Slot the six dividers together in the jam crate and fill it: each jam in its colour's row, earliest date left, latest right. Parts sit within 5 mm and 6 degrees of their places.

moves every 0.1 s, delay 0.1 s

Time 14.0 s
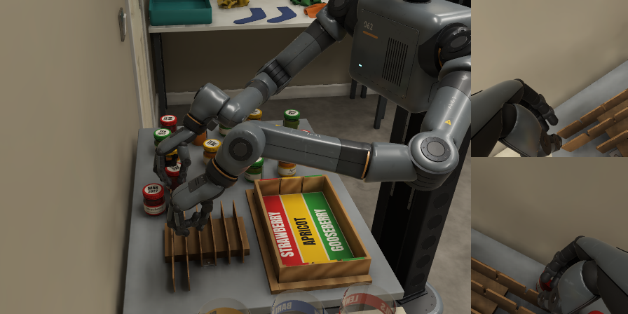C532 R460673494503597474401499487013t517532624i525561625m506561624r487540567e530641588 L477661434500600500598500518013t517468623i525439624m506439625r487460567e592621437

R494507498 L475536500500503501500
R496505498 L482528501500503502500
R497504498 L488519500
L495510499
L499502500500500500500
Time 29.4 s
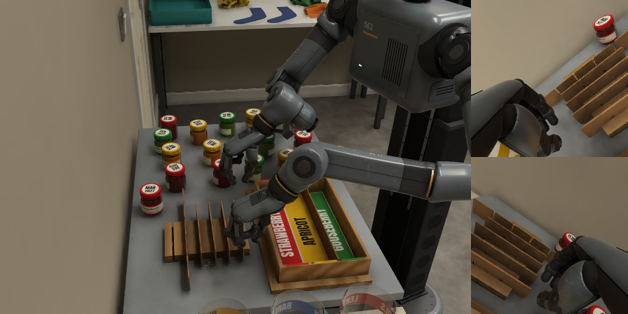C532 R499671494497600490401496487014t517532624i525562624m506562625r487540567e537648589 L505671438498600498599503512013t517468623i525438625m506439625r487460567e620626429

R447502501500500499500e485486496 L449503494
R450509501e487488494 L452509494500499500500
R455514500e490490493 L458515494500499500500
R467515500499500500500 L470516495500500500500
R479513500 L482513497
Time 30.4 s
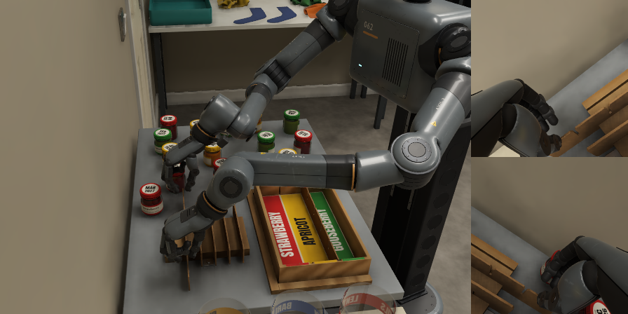C532 R466677494500600490401498487014t517532624i525562624m506562625r487540567e529640585 L474678434500600500599500512013t517468623i525438625m506439625r487460567e587625442

L499500500
R500503500 L501503500
R500508500 L503507501
R500513500 L503512501499499501500
R500515500 L501514501
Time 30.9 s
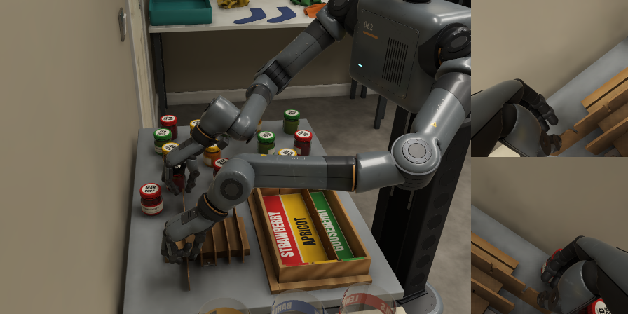C532 R466679494499600490401498487014t517532624i525562624m506562625r487540567e529640585 L474679434500600500599500512013t517468623i525438625m506439625r487460567e588625443

R500515500501500500500 L501514501
R500513500 L501512501
R500510500t500506500i500496500m500495500 L501509500t500496500i500505500m500506500
R501506500 L500505499
R501503500t500506500i500496500m500495500 L500502500t500496500i500505500m500506500
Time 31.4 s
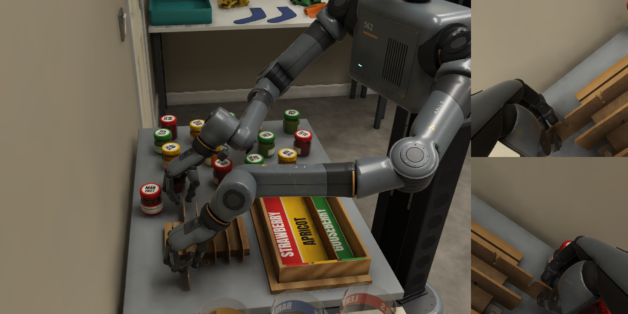C532 R466686494500600491401498487014t517532624i525562624m506562625r487540567e531642584 L474686434499600499599501513013t517468623i525438625m506439625r487460567e588628444

Rt500506500i500496500m500495500 Lt500496501i500505500m500506500
Rt500505500i500496500m500495500 Lt500497500i500505500
Rt500501499i500495500m500495499 Lt500496500i500505500m500501499
Ri500495500m500500499 Lt501494498i500503499m500504498
Rt501513496i500496498m500494497r500500499 Lt502484494i499507497m500509495r500500497
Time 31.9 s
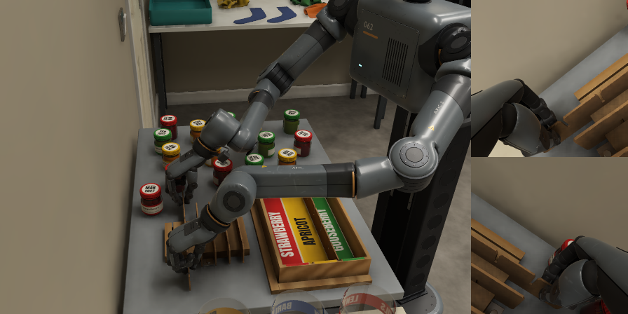C532 R466687494499600491401498487000t516539625i524556625m506555626r487540567e531642584 L474687434499600499599501513001t516463624i524446625m506447626r487460567e588628444

Rt503525491i499493496m500491495r500500497 Lt503475489i499511494m500513493
R500495500t504532486i499489494m500487493 L500495500t504474488i499512494m500514492r500500497
R500486501t504529487m500486493r500500497 L500486500t504474488i499513494m500515492r500500497
R500475501r500500497 L500475500r500500497
R501468500r500500497e492491503 L501468500t504475489r500500497
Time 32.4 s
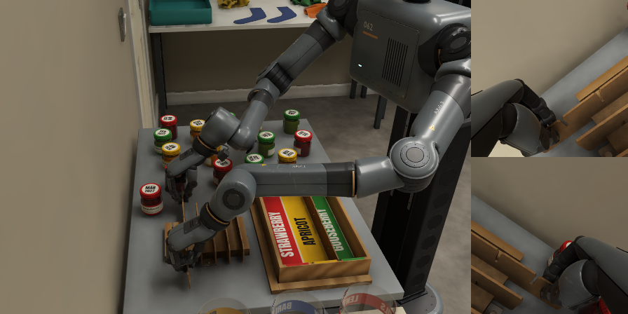C532 R466686494500600491401498487000t516541624i524555624m506555625r487540564e531642584 L474685434499600499599501513000t516461623i524447624m506447625r487460564e588627444

R508464501i499487494r500500497 L509464500r500500497
R521463503 L521463502
R535471505m500485492r500500497 L535471504r500499497
R545485506 L545484505e542500478
R550496507 L551496505e547501480
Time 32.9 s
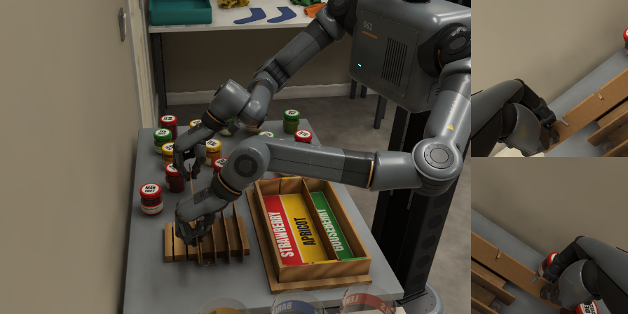C532 R474667495499600491401498487000t516541624i524555624m506555625r487540560e529640587 L483666436499600499599501513000t516461623i524447624m506447625r487460559e597624435

R551500507r500501499 L552501505r500499499
R550501507e514513510 L552501505
R551502508e514512508 L552501505
R551503508r500501499e516512507 L552503506
R551504507e517512505 L552505505
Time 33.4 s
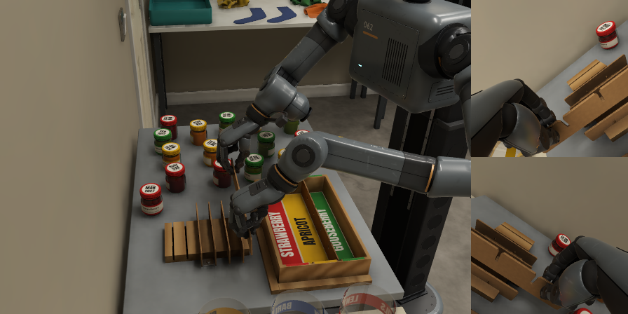C532 R502666499499600490401498487000t516541624i524555624m506555625r487541558e537648593 L510665440498600499599502513000t517461623i524447624m506447625r487458557e624624427

R549506507e517511504 L550506504
R546509507501500499500e516511504 L548508504
R538509506 L540508503
R527507504 L528507501
R516505503 L516505500
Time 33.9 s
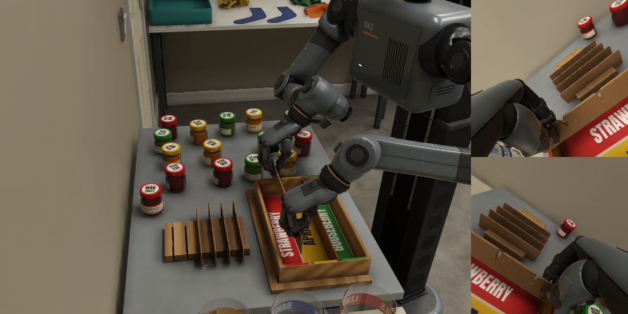C532 R526669502499600490401498487000t516541624i524555624m506555625r487542557e546654595 L534668443499600499599502513000t517461623i524447624m506447625r487458557e649616427

L507503499
hold
hold
hold
R501507500500500502500 L501507496500500502500
